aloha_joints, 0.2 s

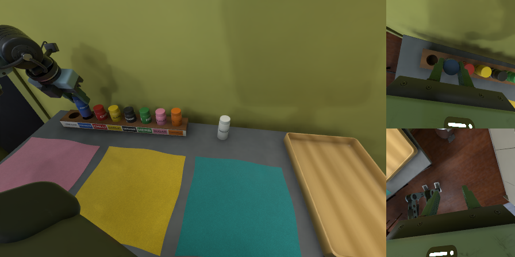R joints 113 88 -58 123 -77 109 -143, 366 -435 159, 0 0 -100, -1 -100 0, 54. L joints 126 96 -85 106 -101 77 -147, 460 594 105, 39 16 -91, 38 -92 0, 33. Torso joints 317. Base. Head 29 43. Camera 215 40 423, 64 35 -68, 48 -88 0
[2.198, 1.674, -1.485, 1.850, -1.769, 1.337, -2.559, 0.30, 1.979, 1.537, -1.006, 2.140, -1.350, 1.908, -2.495, 0.49, 0.317, 0.000, 0.000, 0.000, 0.498, 0.751]

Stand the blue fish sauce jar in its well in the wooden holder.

[2.190, 1.676, -1.490, 1.853, -1.773, 1.324, -2.556, 0.25, 1.979, 1.537, -1.006, 2.140, -1.350, 1.907, -2.495, 0.49, 0.317, 0.000, 0.000, 0.000, 0.497, 0.751]
